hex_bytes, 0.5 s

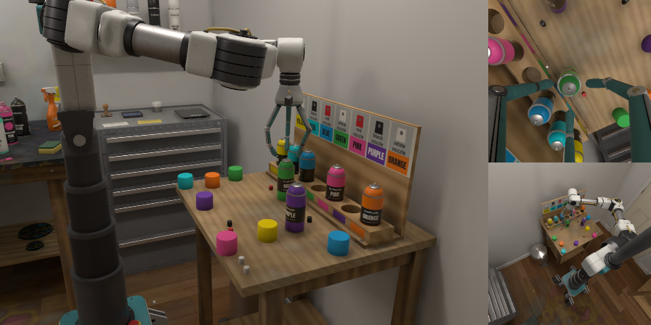R 132 355 1118, 0 100 0, -80 0 61, 64, tips 0 -39 199, 33 19 199, -33 19 199. Base. Camera 1364, 0 33 94, 100 -1 0

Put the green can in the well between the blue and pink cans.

8007F59BE800800800A17800800800800800800800800800800800800
